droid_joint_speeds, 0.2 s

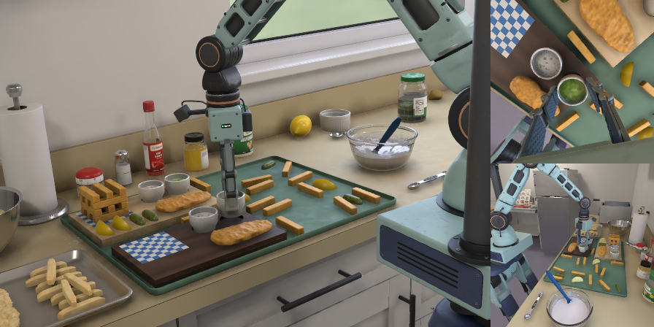R joints -30 29 -2 105 1 46 -38, 453 228 71, 0 0 -100, 91 -43 0, 54. Torso joints 410. Base. Camera -625 803 541, 82 -47 -32, -51 -86 -6

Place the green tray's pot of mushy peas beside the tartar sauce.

[0.00, 0.03, 0.00, 0.00, 0.00, -0.03, 0.00, 0.61, 0.000, 0.000, 0.000, 0.00]
